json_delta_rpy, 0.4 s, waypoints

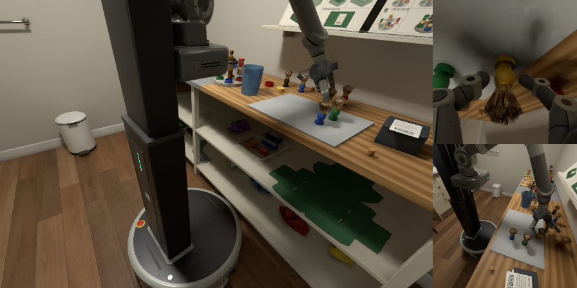R 677 -219 908, 20 -40 -89, 90 44 0, 44, tips 0 -35 176, 30 125 157, 0 32 178, -30 124 157. Base. Camera -310 -583 1226, 54 64 -55, 78 -63 3

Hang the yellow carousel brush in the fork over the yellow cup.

{"arm": {"position": {"x": 1.6, "y": -3.4, "z": -6.8}, "rotation": {"roll": 0.0, "pitch": -0.3, "yaw": 0.1}, "grip": 0.24, "thumb": {"thumb_x": 0.0, "thumb_y": 3.3, "thumb_z": -0.5}, "index": {"index_x": 0.0, "index_y": -0.9, "index_z": 0.9}, "middle": {"middle_x": 0.0, "middle_y": -2.9, "middle_z": -1.0}, "ring": {"ring_x": 0.0, "ring_y": -0.6, "ring_z": 0.1}}, "base": {"forward": 0.2, "left": 0.0, "turn_left": 0.0}}
